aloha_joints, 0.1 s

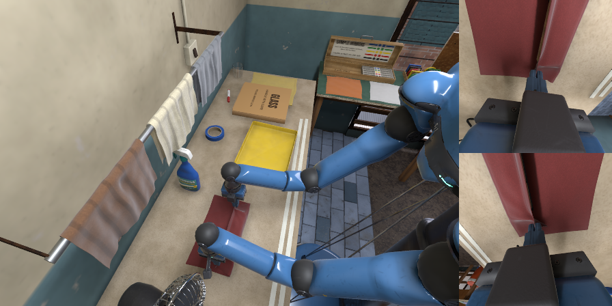R joints -14 30 76 2 -111 -74, 572 -87 888, -10 0 -99, 99 -3 -10, 2. L joints -5 29 77 1 -112 -86, 580 168 887, -10 0 -99, -99 3 10, 2. Torso joints 691. Base. Camera 449 448 1845, 18 -64 -75, -97 -26 -1
[-0.091, 0.511, 1.344, 0.009, -1.958, -1.510, 0.02, -0.243, 0.525, 1.322, 0.030, -1.944, -1.284, 0.02, 0.691, 0.000, 0.000, 0.000]

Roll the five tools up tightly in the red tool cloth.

[-0.091, 0.525, 1.315, 0.010, -1.955, -1.510, 0.04, -0.241, 0.538, 1.296, 0.033, -1.943, -1.291, 0.01, 0.691, 0.000, 0.000, 0.000]
